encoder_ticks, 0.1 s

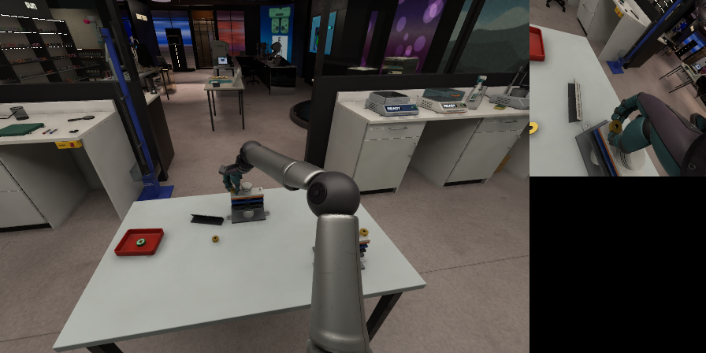R joints 19 48 40 59 -18 46 -19, 737 73 153, 0 -1 -100, 88 48 0, 22, tips 15 28 125, 24 65 125, 7 66 125, -9 40 65, -22 39 59. Torso joints 586. Base. Camera 29 130 672, 81 -22 -54, -26 -97 0
2259,2596,2501,2721,1839,2567,1837,22,15,28,125,24,65,125,7,66,125,-9,40,65,-22,39,59,586,0,0,2048

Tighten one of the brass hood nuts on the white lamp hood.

2266,2598,2507,2722,1846,2567,1825,19,15,30,124,24,66,125,7,65,124,-9,40,66,-21,39,60,586,0,0,2048
